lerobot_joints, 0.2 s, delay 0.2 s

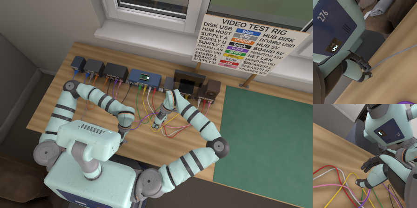R joints 105 77 -77 111 -77 104 54, 434 -188 852, 0 0 -100, -84 54 0, 30, tips 13 18 104, 20 60 105, 6 61 105. L joints 113 33 -79 115 -78 95 64, 301 -10 819, 0 0 -100, 99 -12 0, 9, tips 13 -27 104, 21 -45 105, 6 -51 105. Torso joints 92. Base. Camera 174 -251 1792, 36 11 -93, 26 -96 -1
{"right_j1.pos": 104.5, "right_j2.pos": 76.8, "right_j3.pos": -77.3, "right_j4.pos": 110.9, "right_j5.pos": -76.5, "right_j6.pos": 104.1, "right_j7.pos": 54.1, "right_grip.pos": 37, "right_thumb_x.pos": 12.9, "right_thumb_y.pos": 18.0, "right_thumb_z.pos": 104.3, "right_index_x.pos": 20.3, "right_index_y.pos": 60.1, "right_index_z.pos": 105.2, "right_middle_x.pos": 5.7, "right_middle_y.pos": 60.9, "right_middle_z.pos": 105.4, "left_j1.pos": 113.1, "left_j2.pos": 33.2, "left_j3.pos": -79.4, "left_j4.pos": 114.8, "left_j5.pos": -78.0, "left_j6.pos": 95.0, "left_j7.pos": 64.0, "left_grip.pos": 11, "left_thumb_x.pos": 12.8, "left_thumb_y.pos": -27.1, "left_thumb_z.pos": 104.2, "left_index_x.pos": 20.6, "left_index_y.pos": -45.4, "left_index_z.pos": 105.3, "left_middle_x.pos": 6.2, "left_middle_y.pos": -51.4, "left_middle_z.pos": 105.2, "t1.pos": 91.9, "forward.pos": 0.0, "left.pos": 0.0, "turn_left.pos": 0.0}

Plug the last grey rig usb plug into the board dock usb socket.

{"right_j1.pos": 104.5, "right_j2.pos": 76.8, "right_j3.pos": -77.3, "right_j4.pos": 111.0, "right_j5.pos": -76.5, "right_j6.pos": 104.1, "right_j7.pos": 54.0, "right_grip.pos": 37, "right_thumb_x.pos": 13.0, "right_thumb_y.pos": 17.7, "right_thumb_z.pos": 104.4, "right_index_x.pos": 20.2, "right_index_y.pos": 60.2, "right_index_z.pos": 105.2, "right_middle_x.pos": 5.6, "right_middle_y.pos": 61.2, "right_middle_z.pos": 105.3, "left_j1.pos": 111.2, "left_j2.pos": 45.6, "left_j3.pos": -75.8, "left_j4.pos": 105.4, "left_j5.pos": -74.9, "left_j6.pos": 92.3, "left_j7.pos": 75.4, "left_grip.pos": 0, "left_thumb_x.pos": 15.3, "left_thumb_y.pos": -47.2, "left_thumb_z.pos": 96.4, "left_index_x.pos": 17.9, "left_index_y.pos": -35.6, "left_index_z.pos": 101.3, "left_middle_x.pos": 4.8, "left_middle_y.pos": -41.4, "left_middle_z.pos": 100.7, "t1.pos": 91.8, "forward.pos": 0.0, "left.pos": -0.1, "turn_left.pos": 0.0}
